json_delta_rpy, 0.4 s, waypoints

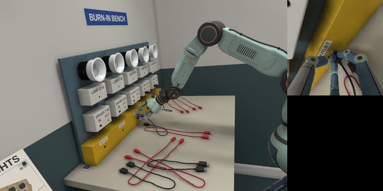R 693 -95 859, 81 7 -59, -59 -2 -81, 9, tips 0 -6 143, 15 5 145, -14 6 145. Base. Camera 180 926 1298, 41 -87 -27, -91 -39 -13

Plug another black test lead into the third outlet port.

{"arm": {"position": {"x": 12.6, "y": 1.0, "z": -2.0}, "rotation": {"roll": 0.0, "pitch": -0.1, "yaw": 0.0}, "grip": 0.08, "thumb": {"thumb_x": 0.0, "thumb_y": 2.0, "thumb_z": -1.0}, "index": {"index_x": -35.0, "index_y": -7.1, "index_z": -25.0}, "middle": {"middle_x": 32.9, "middle_y": -9.2, "middle_z": -23.0}}, "base": {"forward": 0.0, "left": -0.4, "turn_left": 0.0}}
